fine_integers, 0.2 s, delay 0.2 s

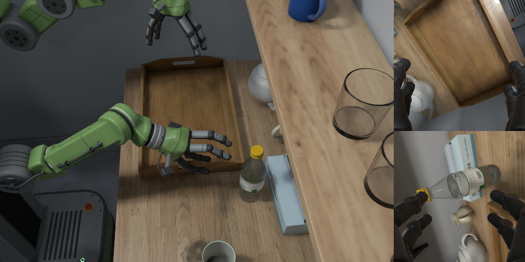R 708 -203 177, 86 -10 -50, -48 17 -86, 83, tips 18 -50 147, 18 50 147, -18 50 147, -18 -50 147. L 630 85 310, 3 -15 -99, -84 53 -10, 126, tips 18 74 147, 18 -74 147, -18 -74 147, -18 74 147. Camera 644 -718 946, 2 62 -79, 100 -7 -3
70758,-20342,17706,-13916,17585,-9162,8325,1842,-4969,14660,1842,4956,14676,-1842,4953,14677,-1842,-4953,14677,63016,8544,31026,14838,-27087,2203,12610,1842,7402,14656,1842,-7410,14652,-1842,-7410,14652,-1842,7410,14652

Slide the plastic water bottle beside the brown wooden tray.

71418,-20160,17382,-19639,10935,-15395,8344,1842,-4975,14718,1842,4986,14675,-1842,4986,14676,-1842,-4984,14676,63033,8542,31012,14842,-27093,2215,12610,1842,7402,14656,1842,-7410,14652,-1842,-7410,14652,-1842,7410,14652
